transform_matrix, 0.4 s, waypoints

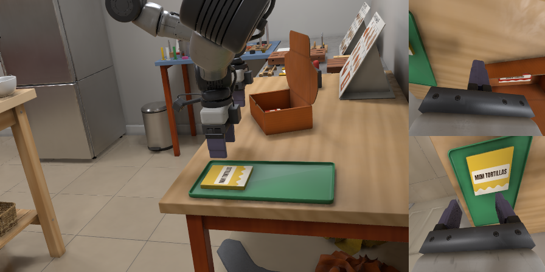R -123 0 119, 5 6 -100, 67 74 7, 69. L 67 262 121, -4 -5 -100, 67 74 -7, 0. Base. Camera -488 -789 469, 36 87 -35, 90 -42 -12
right matrix: -0.743 0.668 0.046 -0.123 0.670 0.741 0.057 0.000 0.004 0.073 -0.997 0.119; gripper: 0.069
left matrix: -0.741 0.670 -0.044 0.067 0.672 0.739 -0.050 0.262 0.000 -0.067 -0.998 0.121; gripper: 0.000
base: 0.000 0.000 0.000

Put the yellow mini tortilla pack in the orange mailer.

right matrix: -0.747 0.663 0.049 -0.143 0.665 0.745 0.051 -0.011 -0.003 0.070 -0.998 0.093; gripper: 0.022
left matrix: -0.743 0.667 -0.047 0.000 0.669 0.742 -0.047 0.165 0.003 -0.067 -0.998 0.110
